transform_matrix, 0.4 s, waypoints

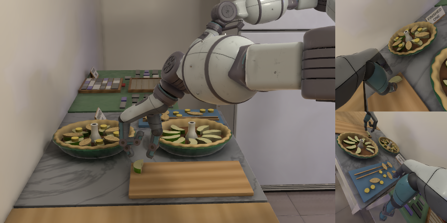R 595 -528 144, 0 0 -100, 87 49 0, 83, tips 22 -13 152, 22 125 154, 9 55 93. L 832 6 61, 0 -1 -100, -98 20 0, 17, tips 22 -32 153, 23 -84 155, 9 -54 92. Camera 825 1078 513, -6 -95 -30, -100 6 0
right matrix: -0.491 0.871 -0.005 0.595 0.871 0.491 0.000 -0.528 0.003 -0.004 -1.000 0.144; gripper: 0.083; thumb: 0.022 -0.013 0.152; index: 0.022 0.125 0.154; middle: 0.009 0.055 0.093
left matrix: -0.202 -0.979 -0.002 0.832 -0.979 0.202 -0.005 0.006 0.006 0.001 -1.000 0.061; gripper: 0.017; thumb: 0.022 -0.032 0.153; index: 0.023 -0.084 0.155; middle: 0.009 -0.054 0.092

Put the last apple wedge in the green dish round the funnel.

right gripper: 0.077; thumb: 0.021 -0.008 0.153; index: 0.022 0.121 0.155
left matrix: -0.202 -0.979 -0.002 0.834 -0.979 0.202 0.003 0.003 -0.003 0.002 -1.000 0.053; index: 0.022 -0.084 0.155; middle: 0.009 -0.055 0.092
